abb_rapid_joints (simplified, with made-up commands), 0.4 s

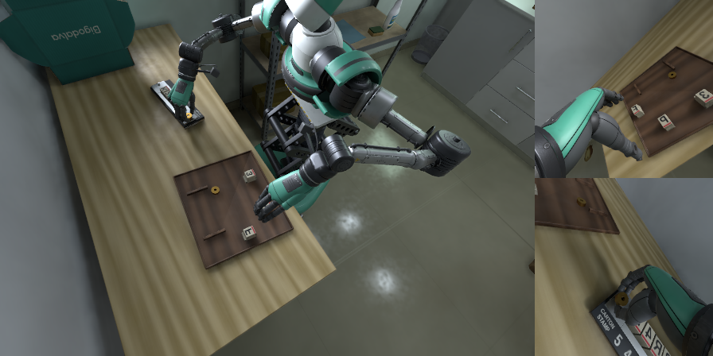R joints 58 45 -49 116 57 -72 13, 511 -86 45, -1 0 -100, 74 67 -1, 27, tips 14 25 124, 23 67 125, 6 67 124, -9 40 60, -21 39 54. L joints 108 118 -79 133 89 -67 17, 383 416 176, 0 -1 -100, -100 1 0, 96, tips 15 12 123, 21 -106 124, 4 -106 125, -13 -107 122, -28 -104 102. Torso joints 170. Base. Camera 573 638 786, -27 -42 -86, -91 40 9
T_ROB_R: MoveAbsJ [57.6,45.1,-48.7,115.7,56.5,-71.5,13.2], v10, fine, tool0;
T_ROB_R: g_MoveTo 26.8;
T_ROB_R: Set_thumb [14.0,25.4,124.1];
T_ROB_R: Set_index [23.4,67.2,124.7];
T_ROB_R: Set_middle [6.3,67.2,124.0];
T_ROB_R: Set_ring [-9.3,40.0,60.1];
T_ROB_R: Set_little [-21.1,39.2,54.3];
T_ROB_L: MoveAbsJ [107.5,117.6,-79.4,132.9,88.7,-66.6,16.7], v10, fine, tool0;
T_ROB_L: g_MoveTo 96.0;
T_ROB_L: Set_thumb [15.1,12.0,123.1];
T_ROB_L: Set_index [21.1,-105.7,124.2];
T_ROB_L: Set_middle [4.0,-106.2,125.3];
T_ROB_L: Set_ring [-12.5,-106.9,121.5];
T_ROB_L: Set_little [-28.1,-104.4,102.2];
Set_torso [169.9];
Set_base [0.0,0.0,0.0];

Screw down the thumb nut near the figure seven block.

T_ROB_R: MoveAbsJ [65.8,37.6,-49.6,93.1,91.5,-82.7,-52.4], v300, fine, tool0;
T_ROB_R: g_MoveTo 29.4;
T_ROB_R: Set_thumb [15.0,24.3,124.1];
T_ROB_R: Set_index [23.5,68.8,125.7];
T_ROB_R: Set_middle [6.3,68.7,125.0];
T_ROB_R: Set_ring [-10.3,40.9,64.0];
T_ROB_R: Set_little [-21.2,39.2,56.8];
Set_base [0.0,-0.1,0.0];
